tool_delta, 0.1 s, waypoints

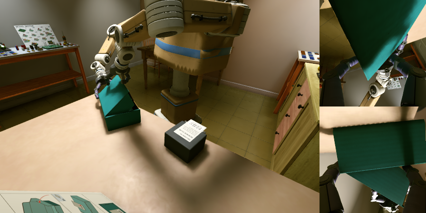R -273 388 736, 49 30 -82, 87 -15 46, 121, tips 0 -67 146, 0 70 146. L -220 321 725, -36 80 48, -88 -12 -47, 64, tips 0 44 148, 0 -36 146. Base. Camera 465, 1 54 84, 100 -2 0

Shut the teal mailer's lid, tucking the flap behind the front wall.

R499499494494509500486t500505501i500502499 L503506500500500501480t500494498i500504500 B500500500
